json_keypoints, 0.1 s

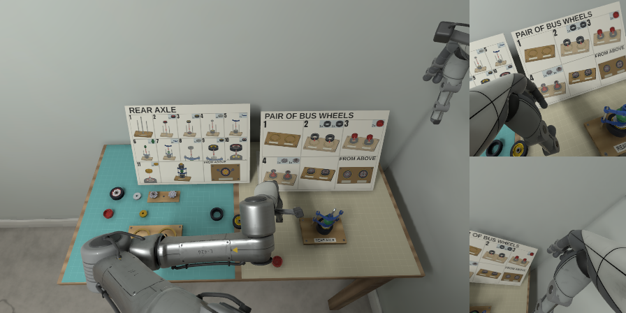R 605 47 553, 0 0 -100, 100 0 0, 104, tips 9 -10 133, 25 112 135, 7 113 135, -11 113 131. L 482 261 151, 17 -32 -93, -89 -45 -1, 21, tips 16 -25 122, 17 -77 123, 7 -47 80, -11 -44 71. Base. Camera 80 224 908, 55 25 -80, 40 -92 -1
{"right": {"points": [605.3, 47.4, 673.5, 543.2, 47.2, 553.6, 666.9, 47.2, 553.3], "thumb": [8.8, -10.0, 133.1], "index": [24.9, 112.2, 134.9], "middle": [6.5, 112.7, 135.3], "ring": [-11.4, 113.1, 131.3]}, "left": {"points": [461.9, 298.9, 262.8, 463.9, 251.4, 150.7, 500.1, 270.0, 150.9], "thumb": [15.5, -25.0, 121.9], "index": [17.3, -77.0, 123.1], "middle": [7.0, -46.8, 80.2], "ring": [-10.6, -43.8, 71.0]}, "base": [0.0, 0.0, 0.000]}

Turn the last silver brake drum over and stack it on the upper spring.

{"right": {"points": [605.4, 47.4, 673.6, 543.2, 47.2, 553.8, 666.9, 47.2, 553.4]}, "left": {"points": [448.4, 349.2, 253.0, 453.7, 302.7, 140.6, 488.5, 324.5, 140.8], "thumb": [15.9, -24.7, 122.0], "index": [17.4, -77.1, 123.0], "middle": [7.0, -46.9, 80.3], "ring": [-10.6, -43.8, 71.1]}, "base": [-0.1, 0.0, 0.000]}
